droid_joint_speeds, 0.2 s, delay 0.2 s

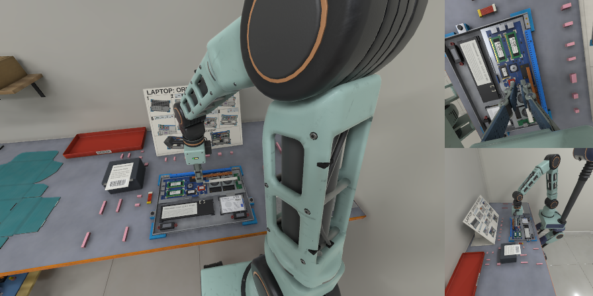R joints -12 13 12 120 -4 46 -64, 393 156 867, 1 1 -100, 100 0 1, 11. Torso joints 243. Base. Camera 1 123 1383, 71 -10 -69, -14 -99 0

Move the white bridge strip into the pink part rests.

[0.02, 0.09, -0.02, 0.08, -0.03, -0.17, -0.02, 0.92, 0.000, 0.000, 0.000, 0.00]
